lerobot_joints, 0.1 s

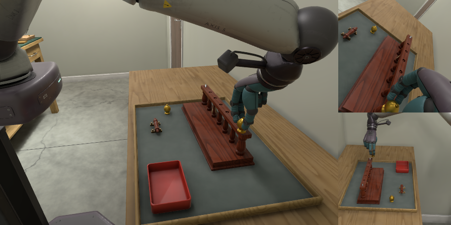R joints 40 68 35 49 3 81 -109, 625 -172 1004, 0 0 -100, 6 100 0, 18, tips 15 32 123, 24 64 125, 6 66 125, -10 43 56, -22 42 51. Torso joints 780. Base. Camera 393 -567 1265, 13 87 -48, 99 -16 -2
{"j1.pos": 40.3, "j2.pos": 68.1, "j3.pos": 34.9, "j4.pos": 48.6, "j5.pos": 2.7, "j6.pos": 80.5, "j7.pos": -109.2, "grip.pos": 19, "thumb_x.pos": 15.3, "thumb_y.pos": 32.2, "thumb_z.pos": 123.5, "index_x.pos": 23.7, "index_y.pos": 64.3, "index_z.pos": 124.8, "middle_x.pos": 6.2, "middle_y.pos": 66.4, "middle_z.pos": 124.8, "ring_x.pos": -10.0, "ring_y.pos": 42.9, "ring_z.pos": 56.0, "little_x.pos": -21.9, "little_y.pos": 42.0, "little_z.pos": 50.6, "t1.pos": 780.3, "forward.pos": 0.0, "left.pos": 0.0, "turn_left.pos": 0.0}

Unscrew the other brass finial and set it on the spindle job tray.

{"j1.pos": 49.2, "j2.pos": 59.7, "j3.pos": 32.1, "j4.pos": 69.2, "j5.pos": 11.7, "j6.pos": 55.7, "j7.pos": -96.4, "grip.pos": 3, "thumb_x.pos": 17.3, "thumb_y.pos": 52.2, "thumb_z.pos": 116.5, "index_x.pos": 22.7, "index_y.pos": 56.3, "index_z.pos": 122.8, "middle_x.pos": 6.1, "middle_y.pos": 55.4, "middle_z.pos": 120.8, "ring_x.pos": -10.3, "ring_y.pos": 42.4, "ring_z.pos": 56.3, "little_x.pos": -21.4, "little_y.pos": 41.7, "little_z.pos": 50.8, "t1.pos": 780.1, "forward.pos": 0.0, "left.pos": 0.0, "turn_left.pos": 0.0}
